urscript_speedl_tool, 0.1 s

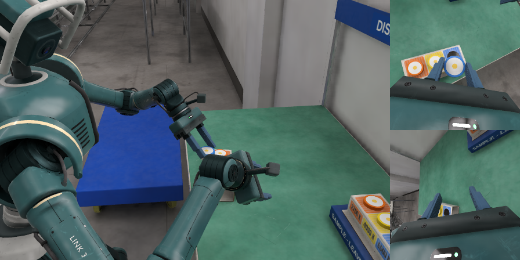R 151 533 689, 54 60 59, 23 57 -79, 66. L 23 558 882, 56 75 -35, -53 0 -85, 48. Base. Camera 704, -1 49 87, 100 2 0

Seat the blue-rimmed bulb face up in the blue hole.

speedl(in_tool([0.000, 0.000, 0.000, 0.00, 0.00, 0.00]), a=5) # right
rq_move(102) # right
speedl(in_tool([0.028, 0.001, 0.106, 0.00, 0.00, 0.00]), a=5) # left
rq_move(161) # left
set_base([0.000, 0.000, 0.00])
